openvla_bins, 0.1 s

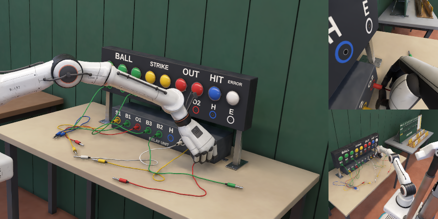R 155 187 1817, 5 64 77, 74 50 -46, 0, tips 25 50 154, 26 78 156, 9 61 104, -14 57 94, -30 55 84. Base. Camera 755, 7 -95 -30

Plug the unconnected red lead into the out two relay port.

128 128 128 128 128 128 0 128 130 127 128 126 127 128 128 127 128 128 128 128 128 127 128 128 128
